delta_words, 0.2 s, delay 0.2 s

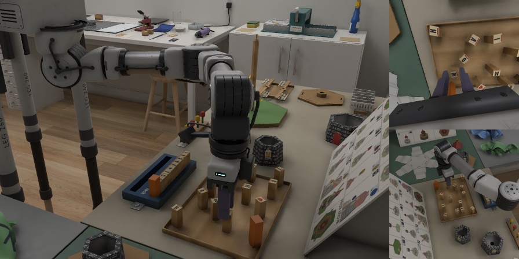R 60 436 569, 0 100 0, 30 0 95, 26. Camera 495, 0 43 90, 100 0 0

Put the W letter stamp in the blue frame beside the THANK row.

R down 14 tipaway 0 close 26
